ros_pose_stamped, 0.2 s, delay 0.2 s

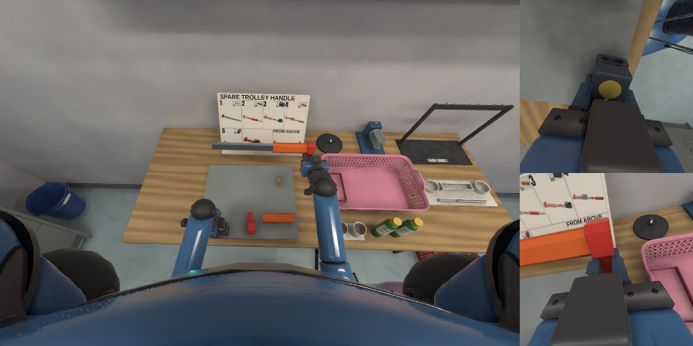R 578 -195 176, 88 2 -47, 1 -100 -4, 22. L 310 181 31, 0 1 -100, -100 4 1, 46. Base. Head 1 59. Camera 99 1 847, 51 1 -86, 1 -100 0
right_pose: {position: {x: 0.5779, y: -0.1949, z: 0.1763}, orientation: {x: -0.857, y: 0.006, z: -0.515, w: 0.018}}
right_gripper: {position: 0.0215}
left_pose: {position: {x: 0.3105, y: 0.1811, z: 0.0308}, orientation: {x: -0.694, y: 0.720, z: 0.004, w: 0.000}}
left_gripper: {position: 0.0458}
base: {forward: 0.0000, left: 0.0000, turn_left: 0.000}
head: {pan: 0.012, tilt: 1.034}

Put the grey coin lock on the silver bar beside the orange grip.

right_pose: {position: {x: 0.5772, y: -0.1946, z: 0.1775}, orientation: {x: -0.856, y: 0.011, z: -0.516, w: 0.025}}
right_gripper: {position: 0.0000}
left_pose: {position: {x: 0.3239, y: 0.1864, z: 0.1091}, orientation: {x: -0.693, y: 0.719, z: -0.029, w: 0.035}}
left_gripper: {position: 0.0364}
head: {pan: 0.009, tilt: 1.034}
